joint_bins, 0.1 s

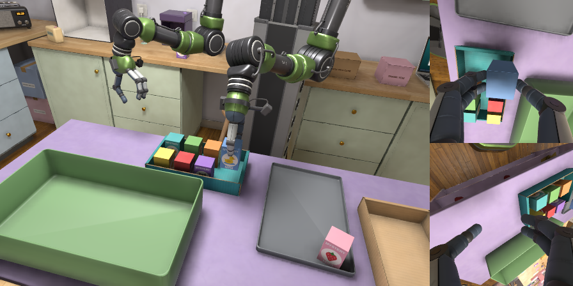R joints 22 1 111 -10 -96 -110, 477 -331 148, 19 42 -89, -4 91 42, 65, tips 0 -42 141, 12 40 142, -12 40 142. L joints -21 9 101 -24 -78 -145, 551 85 155, 0 0 -100, 96 28 0, 43, tips 0 30 145, 12 -30 147, -12 -30 147. Torso joints 718. Base. Camera 1126 312 577, -74 -36 -57, -47 88 6

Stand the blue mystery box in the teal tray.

128 128 128 128 128 128 130 128 128 128 128 128 128 128 128 128 128 128 128 128 128 128 57 128 128 128 128 128 128 128 128 128 128 128 128 128
